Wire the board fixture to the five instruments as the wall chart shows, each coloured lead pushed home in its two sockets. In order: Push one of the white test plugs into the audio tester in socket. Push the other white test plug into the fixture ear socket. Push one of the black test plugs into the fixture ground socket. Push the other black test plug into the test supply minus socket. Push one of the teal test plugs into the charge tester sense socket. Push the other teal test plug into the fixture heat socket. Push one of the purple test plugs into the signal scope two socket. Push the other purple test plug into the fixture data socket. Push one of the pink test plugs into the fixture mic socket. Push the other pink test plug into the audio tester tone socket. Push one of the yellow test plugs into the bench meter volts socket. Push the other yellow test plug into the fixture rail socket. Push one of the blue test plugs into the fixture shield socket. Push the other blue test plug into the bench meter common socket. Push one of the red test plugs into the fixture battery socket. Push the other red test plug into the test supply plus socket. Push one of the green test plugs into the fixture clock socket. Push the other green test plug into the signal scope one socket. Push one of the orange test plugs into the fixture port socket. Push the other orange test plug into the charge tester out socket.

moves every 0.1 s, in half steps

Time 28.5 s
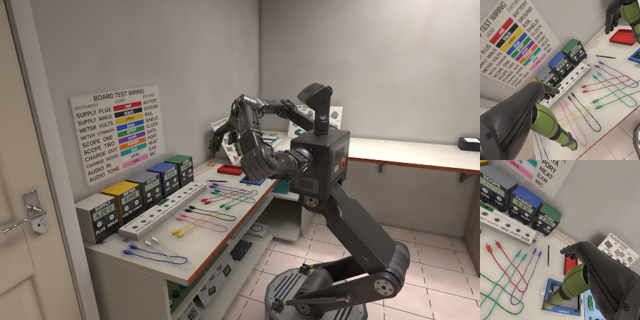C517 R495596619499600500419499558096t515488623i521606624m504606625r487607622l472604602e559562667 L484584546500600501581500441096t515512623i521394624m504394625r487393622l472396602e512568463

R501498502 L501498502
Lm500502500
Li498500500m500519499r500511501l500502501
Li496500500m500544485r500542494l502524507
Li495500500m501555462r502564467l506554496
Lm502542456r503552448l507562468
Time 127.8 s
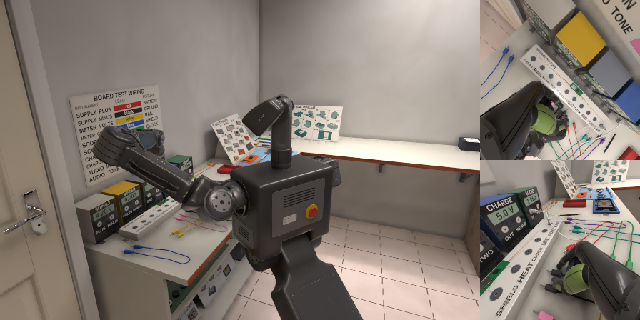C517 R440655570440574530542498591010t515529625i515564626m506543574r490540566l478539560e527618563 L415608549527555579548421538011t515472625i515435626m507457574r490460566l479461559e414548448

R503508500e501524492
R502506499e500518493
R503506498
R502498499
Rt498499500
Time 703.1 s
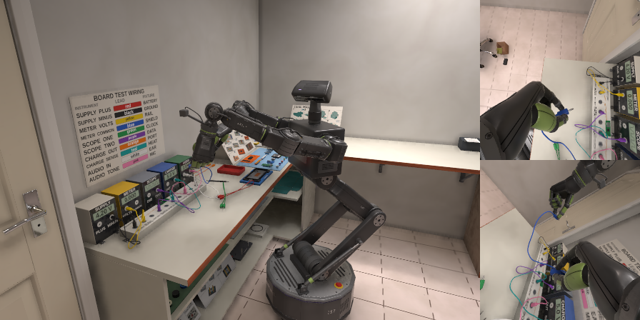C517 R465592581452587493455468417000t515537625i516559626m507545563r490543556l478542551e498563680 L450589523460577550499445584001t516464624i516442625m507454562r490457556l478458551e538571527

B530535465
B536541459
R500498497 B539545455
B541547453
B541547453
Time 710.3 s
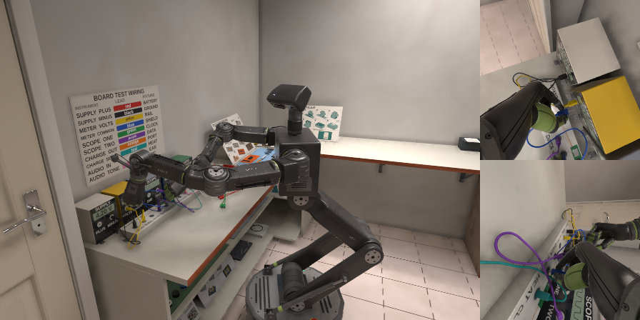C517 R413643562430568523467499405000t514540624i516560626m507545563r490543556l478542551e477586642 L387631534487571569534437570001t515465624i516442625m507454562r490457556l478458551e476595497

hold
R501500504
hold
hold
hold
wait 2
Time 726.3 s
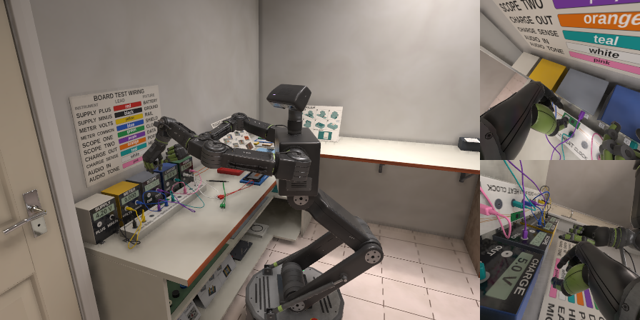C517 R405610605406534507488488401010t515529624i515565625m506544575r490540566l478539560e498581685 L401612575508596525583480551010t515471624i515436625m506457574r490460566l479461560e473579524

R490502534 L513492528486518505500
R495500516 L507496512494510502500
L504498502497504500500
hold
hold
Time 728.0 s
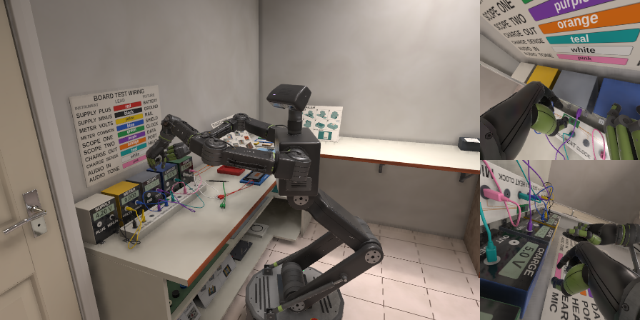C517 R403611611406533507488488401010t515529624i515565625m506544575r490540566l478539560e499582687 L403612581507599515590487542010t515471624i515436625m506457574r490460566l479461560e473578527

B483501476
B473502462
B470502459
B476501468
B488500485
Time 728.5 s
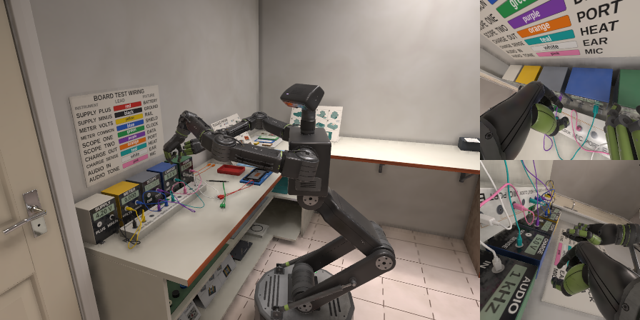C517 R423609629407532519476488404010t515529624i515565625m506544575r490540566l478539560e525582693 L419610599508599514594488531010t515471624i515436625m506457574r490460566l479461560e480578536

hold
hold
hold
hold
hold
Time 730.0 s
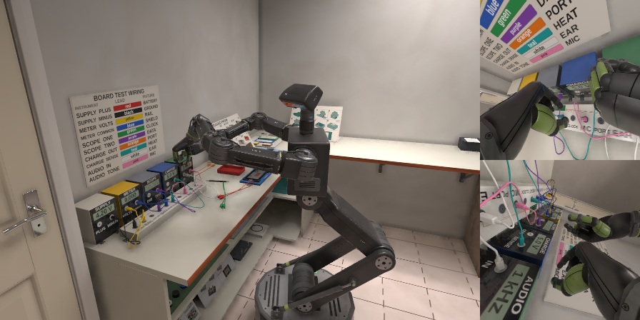C517 R421611629408533519476488404010t515529624i515565625m506544575r490540566l478539560e526582692 L429614597500600493600501506010t515471624i515436625m506457574r490460566l479461560e479578529

L561510495474534512500
L565512494474534512500e502488479
L568514495475532513500e503486483
L568516495473532515500e503488490
L568520495472530513500
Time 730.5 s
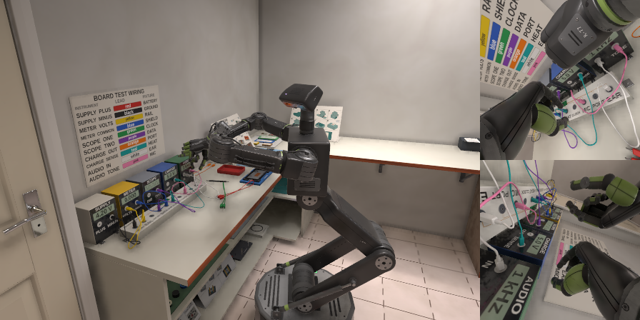C517 R421611629408533519476488404010t515529624i515565625m506544575r490540566l478539560e526582692 L446618595480594471596512473010t515471624i515436625m506457574r490460566l479461560e480575524

L565520494472530513500
L564524496472530513500
L562526494472530513500
L558528495472530513500
L554532495472530513500e505492526
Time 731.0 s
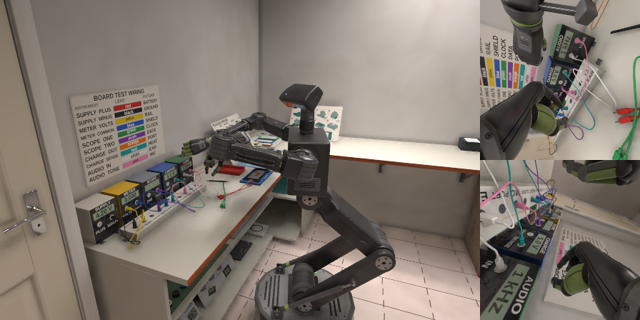C517 R421611629408533519476488404010t515529624i515565625m506544575r490540566l478539560e526582692 L462625593458580457582513444010t515471624i515436625m506457574r490460566l479461560e480574526

L549540496474526512500e502496530
L544546495477522509500e501506532
L529544496486514505500
L515534497494504502500
L505518496
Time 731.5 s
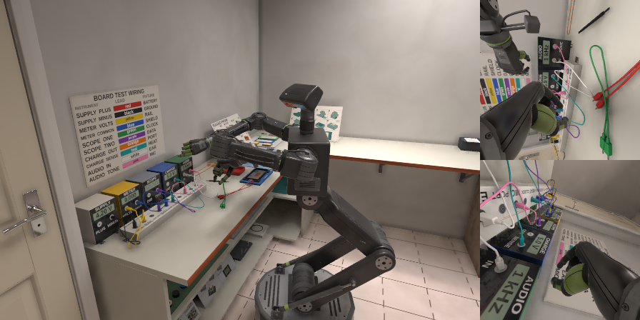C517 R420611629408533519476488404010t515529624i515565625m506544575r490540566l478539560e525582692 L469636593447570453573509432010t515471624i515436625m506457574r490460566l479461560e480575533

L503506498
hold
L502498499
hold
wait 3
L504510499500502500500t500496500i500504500
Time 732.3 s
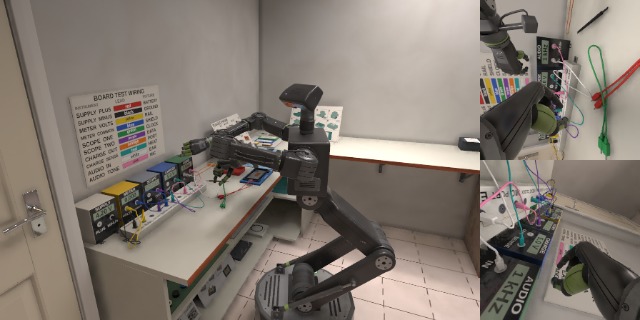C517 R421611629408533519476488404010t515529624i515565625m506544575r490540566l478539560e526582692 L469636593447570453573509432010t515471624i515436625m506457574r490460566l479461560e480576534

L507522500500504500500t501491498i501508498m500500499r500500499l500500499
L513538501500506500500t500496500i500503500m499500500r500500501l501500500
L516548501503508500500t501489497i502510497m500500499r500500499l500500499
L516552501503508500500t499502501i499498501m500500501r500500501l500500501
L513550501500508500500t500492498i501508498m500500499r500500499l500500499e499526516
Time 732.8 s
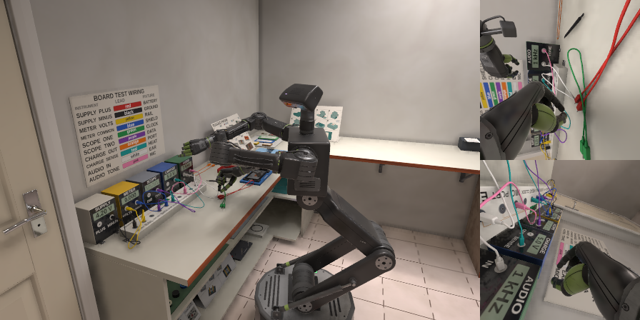C517 R421611629408533519476488404010t515529624i515565625m506544575r490540566l478539560e526582692 L472648594444571457568509427000t516462623i516443624m506457574r490460566l479461559e479583536

L508538501t499505502i499494502m500500501r500500501l500500501
L503524500t500504501i500496501
L502512499i499494502
hold
hold
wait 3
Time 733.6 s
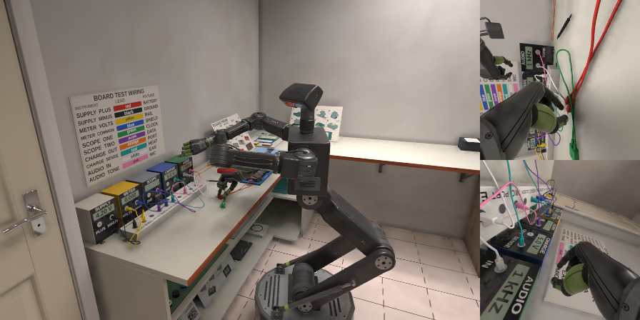C517 R421611629408533519476488404010t515529624i515565625m506544575r490540566l478539560e525582692 L473653594444571457567509426003t515466624i516439626m506457575r490460567l478461560e479586538

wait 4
L502502499
L502504499
L502506499
L500506497
L502506496
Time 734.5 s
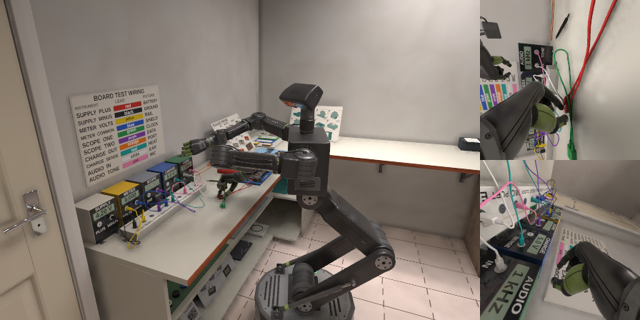C517 R421611629408533519476488404010t515529624i515565625m506544575r490540566l478539560e525582692 L473655594443571457567509426003t515466624i516439626m506457575r490460567l478461560e479587538

L503506498
L502508499
L500498497
hold
Li500501499
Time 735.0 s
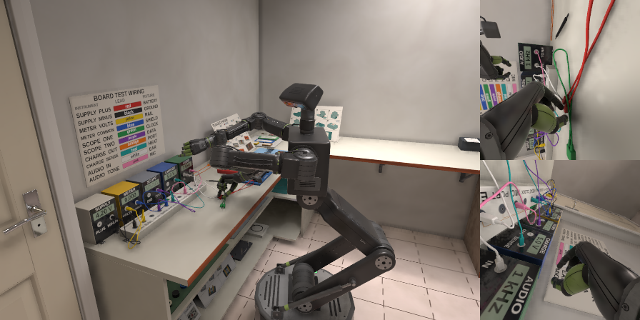C517 R421611629408533519476488404010t515529624i515565625m506544575r490540566l478539560e525582692 L473655594443571457567509426004t515466624i515439626m506457575r490460567l478461560e479588538

hold
hold
Li500501500
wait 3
L502498499
Li500502500
hold
hold
L500498500
L498498501
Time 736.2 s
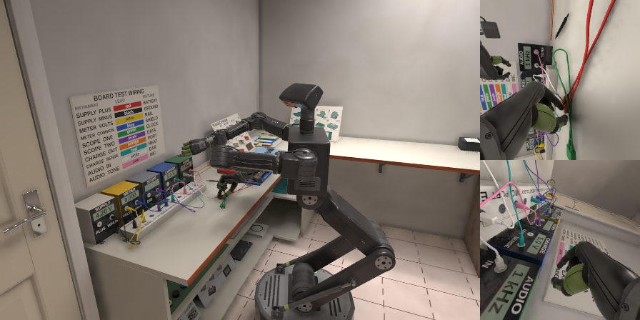C517 R421611629408533519476488404010t515529624i515565625m506544575r490540566l478539560e525582692 L473655594443571457567509426003t515466624i515440626m506457575r490460567l478461560e479588538

L497500500
L497500500
hold
hold
Li500499499
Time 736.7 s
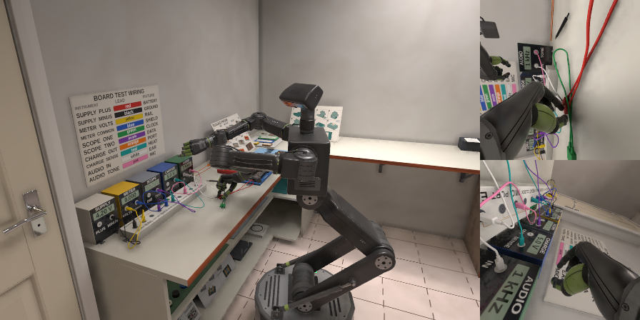C517 R421611629408533519476488404010t515529624i515565625m506544575r490540566l478539560e525582692 L472655595443571457567509426003t515466624i516441625m506457575r490460567l478461560e479588538

hold
Li500498500
L502502499
L502504499
L502498499i500498501
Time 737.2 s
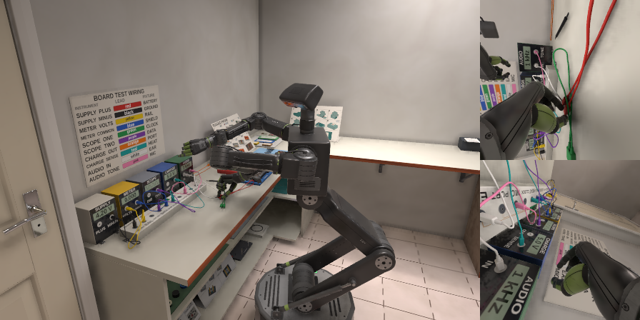C517 R421611629408533519476488404010t515529624i515565625m506544575r490540566l478539560e525582692 L472656594443570457567509426003t515466624i516441625m506457575r490460567l478461560e479588538

hold
hold
hold
hold
Li499498500
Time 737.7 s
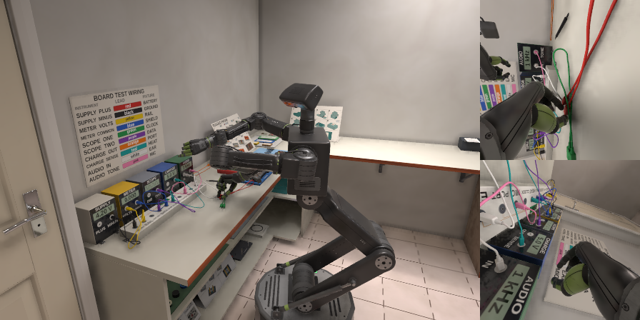C517 R421611629408533519476488404010t515529624i515565625m506544575r490540566l478539560e525582692 L472655595443571457567509426003t515466624i516440625m506457575r490460567l478461560e479588538

hold
hold
Li500500501
hold
Li500501500
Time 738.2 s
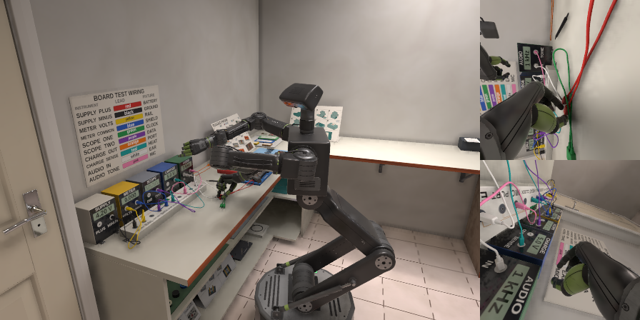C517 R421611629408533519476488404010t515529624i515565625m506544575r490540566l478539560e525582692 L472655595444571457567509426004t515466624i515439626m506457575r490460567l478461560e479588538

hold
hold
hold
hold
L500500497
L500502497
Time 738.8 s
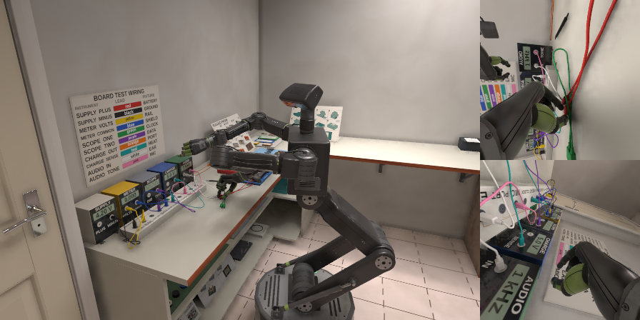C517 R421611629408533519476488404010t515529624i515565625m506544575r490540566l478539560e525582692 L472656595443571457567509426003t515466624i516440625m506457575r490460567l478461560e479588538

L502504499
L502504499i500499500
L502498499
hold
hold
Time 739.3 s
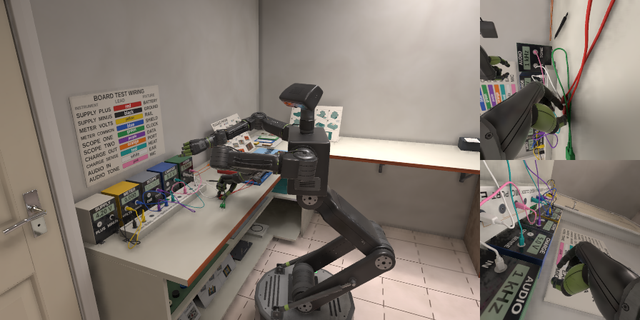C517 R420611629408533519476488404010t515529624i515565625m506544575r490540566l478539560e525582692 L472656595444571457567509426003t515467624i516440625m506457575r490460567l478461560e479588538

hold
hold
hold
hold
hold
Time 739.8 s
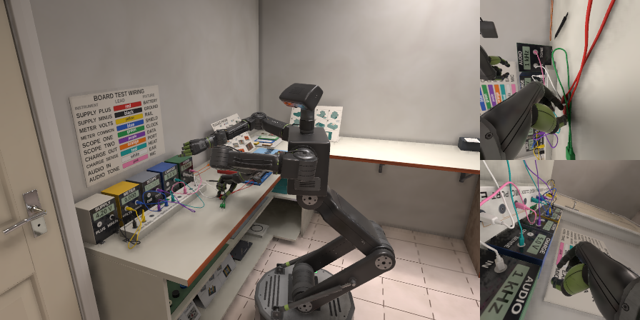C517 R421611629408533519476488404010t515529624i515565625m506544575r490540566l478539560e525582692 L472656595444571457567509426004t515466624i516440625m506457575r490460567l478461560e479588538

hold
hold
Lt500503500i500497500
L502500499
hold
Li499498500
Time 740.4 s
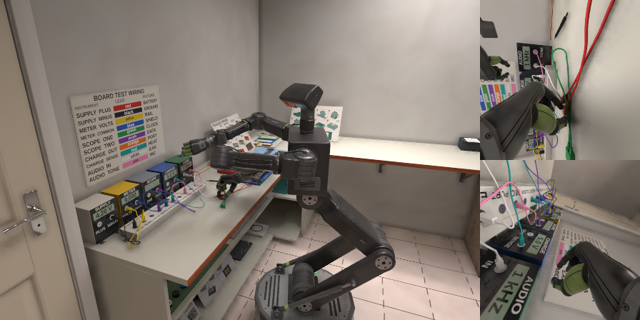C517 R421611629408533519476488404010t515529624i515565625m506544575r490540566l478539560e525582692 L472656595443571457567509426007t515469624i516438625m506457575r490460567l478461560e479588538

L504500499
L507500502
L508500504
L506498505i500498501
L505498504
